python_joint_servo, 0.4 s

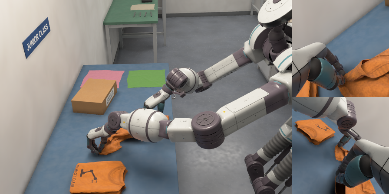R joints 71 19 -50 113 22 -92 44, 706 61 946, 8 2 -100, 96 25 8, 0, tips 19 49 154, 27 63 155, 6 63 154. L joints 99 28 -87 62 54 -43 39, 993 147 831, 8 -1 -100, -99 15 -8, 0, tips 23 -52 153, 31 -70 154, 6 -61 154. Torso joints 454. Base. Camera 687 1425 1892, 3 -86 -51, -100 -2 -4
right.servo_j([1.238, 0.340, -0.877, 1.976, 0.379, -1.614, 0.768])
right.gripper.move(0.000)
right.move_thumb(0.019, 0.049, 0.154)
right.move_index(0.027, 0.063, 0.155)
right.move_middle(0.006, 0.063, 0.154)
left.servo_j([1.731, 0.490, -1.517, 1.086, 0.937, -0.757, 0.689])
left.gripper.move(0.000)
left.move_thumb(0.023, -0.052, 0.153)
left.move_index(0.031, -0.070, 0.154)
left.move_middle(0.006, -0.061, 0.154)
torso.move(0.454)
base.move(0.000, 0.000, 0.000)

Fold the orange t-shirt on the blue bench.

right.servo_j([1.218, 0.292, -0.922, 1.986, 0.355, -1.646, 0.783])
right.move_thumb(0.024, 0.078, 0.142)
right.move_index(0.029, 0.043, 0.146)
right.move_middle(0.007, 0.058, 0.150)
left.move_thumb(0.024, -0.077, 0.142)
left.move_index(0.029, -0.055, 0.148)
left.move_middle(0.007, -0.053, 0.150)
